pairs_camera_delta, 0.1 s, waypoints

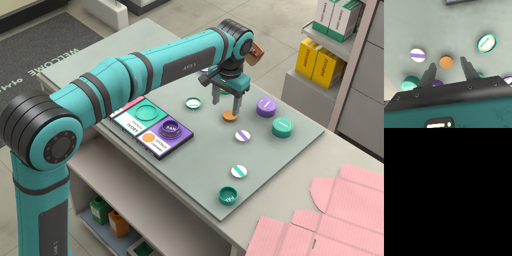R 95 -64 1386, -3 70 71, -77 -47 43, 59. Base. Camera 1014, 2 -70 -72

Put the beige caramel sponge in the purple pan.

position x=+15 y=+6 z=+15 rotation rx=+0.2 ry=+0.3 rz=-0.3 | base forward=+0 left=+0 turn_left=+0.0
